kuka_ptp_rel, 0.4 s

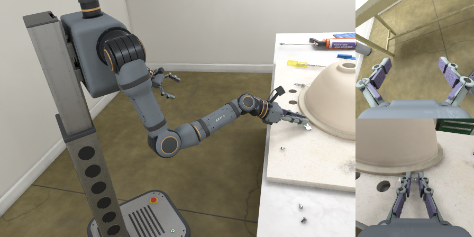R joints 3 15 95 -27 -42 -134, 627 -389 55, 82 -43 -39, -46 -89 0, 16. L joints -34 47 114 67 -21 119, 441 269 -20, 72 -40 -57, -67 -63 -39, 106. Torso joints 688. Camera -148 -1025 694, 34 77 -53, 88 -47 -11

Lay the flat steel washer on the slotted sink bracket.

R: PTP_REL {A1 1.25, A2 -1.38, A3 -2.95, A4 -1.66, A5 1.86, A6 0.49}
R: GRIP(12.1)
L: PTP_REL {A1 -0.03, A2 0.03, A3 0.00, A4 0.05, A5 0.05, A6 -0.03}
